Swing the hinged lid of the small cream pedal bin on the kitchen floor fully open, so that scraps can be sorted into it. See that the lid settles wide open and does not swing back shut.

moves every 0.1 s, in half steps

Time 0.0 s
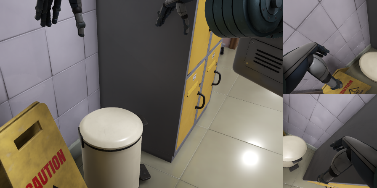C532 R530574483500600501422499562093t515490622i521603619m504605623r487605619l472601598e610466453 L453557422500600501579500438093t515510622i521397619m504395623r487394619l472398598e543463398

hold
R501510496495504504500
R502526491487508508500
R501542488480512513500
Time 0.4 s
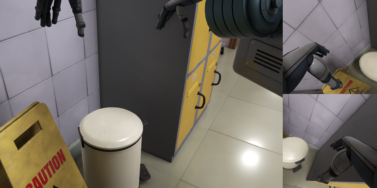C532 R530578482496600495424500565093t515490622i521603619m504605623r487605619l472601598e611468456 L453557422500600501579501438093t515510622i521397619m504395623r487394619l472398598e543463398

R501552486475516517500
R501558486474516518500
R501560486474516518500
R501564486474518518500
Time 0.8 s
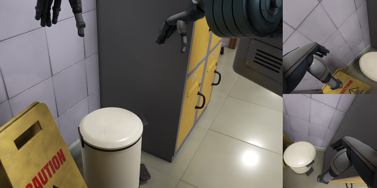C532 R530591478482596477432505573093t515490622i521603619m504605623r487605619l472602598e617482474 L453557423500600501579500438093t515510622i521397619m504395623r487394619l472398598e543462398

R501564486474518518500
R501566488474516518500
R501570488471516519500
R500572490471518519500
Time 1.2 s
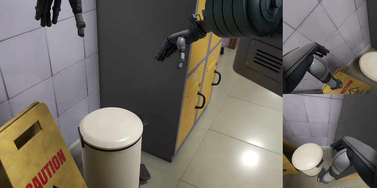C532 R529606474466586461441512580093t515490622i521603619m504605623r487605619l472602598e625504488 L453557423500600501579500438093t515510622i521397619m504395623r487394619l472398598e543462398

R502574491474518518500
R502578491474518518500
R502580491474516518500
R503582492474516518500
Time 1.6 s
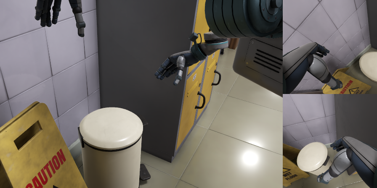C532 R529622471450572451449521583093t515490622i521603619m504605623r487605619l472602598e633530491 L453557423500600501579500438093t515510622i521397619m504395623r487394619l472398598e543463398

R502584494474518518500
R502588494474518518500e543630462
R502590494474518518500
R504592495474516518500
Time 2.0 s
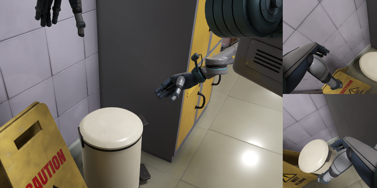C532 R529641470435554446457532584093t515490622i521603619m504605623r487605619l472602598e641557484 L453557423500600501579500438093t515510622i521397619m504395623r487394619l472398598e543463398

R502594497473516520500
R502596497474518518500
R504600498475518517500
R504590498478516516500
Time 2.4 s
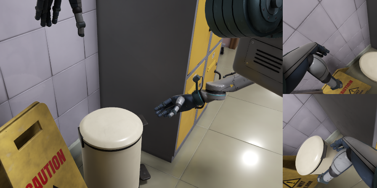C532 R529661469423534446462543582093t515490622i521603619m504605623r487605619l472602598e645582463 L453557423500600501579500438093t515510622i521397619m504395623r487394619l472398598e543463398

R506576499482514514500
R501548498488510509500
R500520497
hold
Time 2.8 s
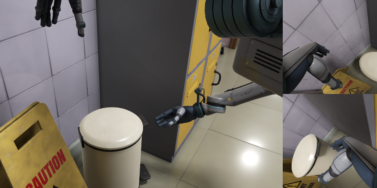C532 R530669468419526448463547580093t515490622i521603619m504605623r487605619l472602598e641592448 L453557422500600501579500438093t515510622i521397619m504395623r487394619l472398598e543463398

hold
hold
R497498500
hold
R497498500
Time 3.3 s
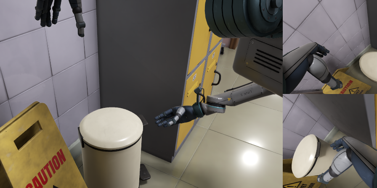C532 R529669468419526448464547581093t515490622i521603619m504605623r487605619l472602598e641592448 L453557422500600501579500438093t515510622i521397619m504395623r487394619l472398598e543463398

R497498500
hold
hold
R478502489
R458506476
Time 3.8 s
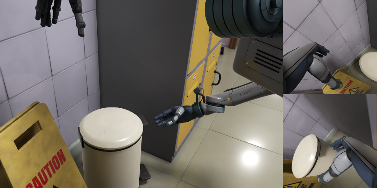C532 R528669468419526448464547581093t515490622i521603619m504605623r487605619l472602598e639592448 L454557423500600501579501438093t515510622i521397619m504395623r487394619l472398598e543463398

R445508470
R447510471
R458502476
R472492484
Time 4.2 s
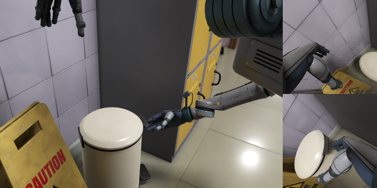C532 R517670461419526448463547581093t515490622i521603619m504605623r487605619l472602598e630594445 L453557422500600501579500438093t515510622i521397619m504395623r487394619l472398598e543463398

R486476492
R492460497
R492442497
R489428494499500502500
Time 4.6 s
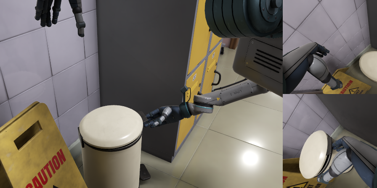C532 R514662461419527448464547581093t515490622i520604619m504605623r487605619l472602598e633591451 L453557423500600501579500438093t515510622i521397619m504395623r487394619l472398598e543463398

R482414491
R474402488
R466394485
R461396481i502499501
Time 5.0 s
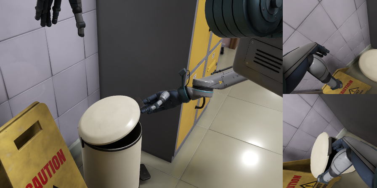C532 R510642459418526449465547581093t515490622i520604619m504605623r487605619l472602598e636582466 L453557423500600501579500438093t515510622i521397619m504395623r487394619l472398598e543463398

R454400478
R445406477e457456541
R436408472i501498501e446462530
R428414469
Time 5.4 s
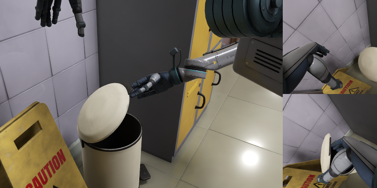C532 R498622454418526448464547581093t515490622i521604619m504605623r487605619l472602598e627572475 L453557423500600501579500438093t515510622i521397619m504395623r487394619l472398598e543463398

R422426467
R416434465
R411444462
R409452462e412480477
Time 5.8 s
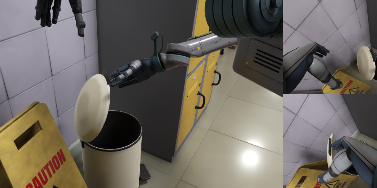C532 R481608446419526448464547581093t515490622i521603619m504605623r487605619l472602598e609565476 L453557423500600501579500438093t515510622i521397619m504395623r487394619l472398598e543463398

R409462462e413484466
R413474466e418486459
R425484470500500500500
R439492475
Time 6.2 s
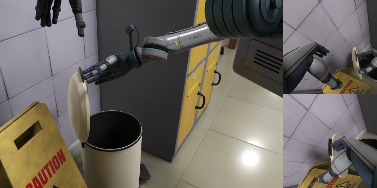C532 R462601439419526448463547581093t515490622i522602619m504605623r487605619l472602598e591561468 L453557422500600501579500438093t515510622i521397619m504395623r487394619l472398598e543463398

R454496481i499501500
R468498486
R485500494
hold
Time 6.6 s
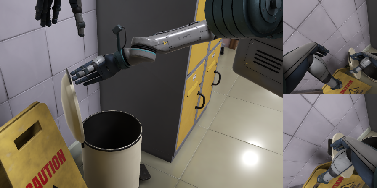C532 R455601435419526448463547581093t515490622i521603619m504605623r487605619l472602598e584560463 L453557422500600501579501438093t515510622i521397619m504395623r487394619l472398598e543463398

hold
R500500500
hold
R504500501
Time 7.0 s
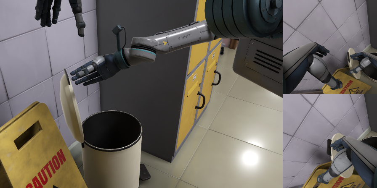C532 R455601435419526448464546581093t515490622i521603619m504605623r487605619l472602598e584560463 L453557422500600501579500438093t515510622i521397619m504395623r487394619l472398598e543463398

R525494506
R550486510
R573478512e564502552
R586476511
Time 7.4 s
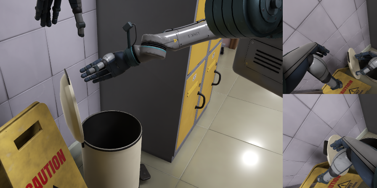C532 R464598437419527448464547581093t515490622i521603619m504605623r487605619l472602598e593560470 L453557423500600501579500438093t515510622i521397619m504395623r487394619l472398598e543463398

R590476512
R588476513
R576480512
R558484508e555498523
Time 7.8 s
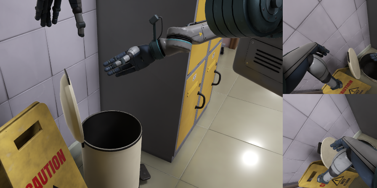C532 R483593440418527449464547581093t515490622i521603619m504605623r487605619l472602598e608558480 L454557422500600501579500438093t515510622i521397619m504395623r487394619l472398598e543462398

R532492504e534502511
R512498501e515502504
Re502500501
hold
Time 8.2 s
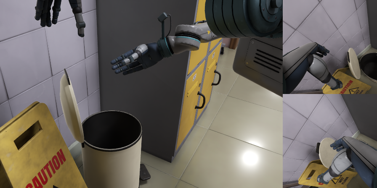C532 R487592441419526448464547581093t515490622i521603619m504605623r487605619l472602598e613558481 L453557422500600501579500438093t515510622i521397619m504395623r487394619l472398598e543463398

hold
hold
hold
hold
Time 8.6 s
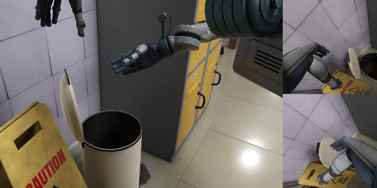C532 R487592440419526448464547581093t515490622i521603619m504605623r487605619l472602598e612558481 L453557422500600501579501438093t515510622i521397619m504395623r487394619l472398598e543463398

hold
hold
hold
hold
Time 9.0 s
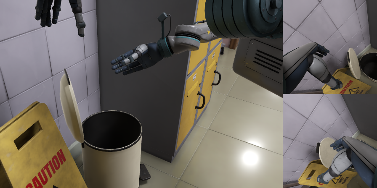C532 R487592441419526448464547581093t515490622i521603619m504605623r487605619l472602598e612558481 L453557423500600501579501438093t515510622i521397619m504395623r487394619l472398598e543463398

done
